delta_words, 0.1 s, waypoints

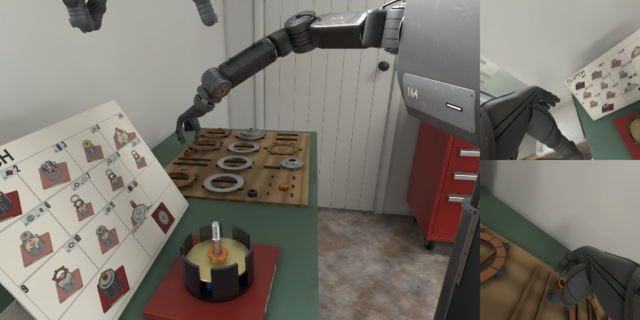R -169 327 961, 0 100 -4, -93 1 36, 32, tips 13 17 105, 20 62 105, 5 62 106, -9 34 55, -18 33 50. L -77 -10 301, 0 100 0, 100 0 5, 81, tips 13 10 103, 18 -89 104, 3 -90 105, -11 -90 102, -24 -88 86. Base. Camera 410, -1 38 92, 100 3 0

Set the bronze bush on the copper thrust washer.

R left 13 down 14 away 58 tipaway 2 cw 13 close 1t500500500i500500500r500499500l500500499 L right 0 B500500500
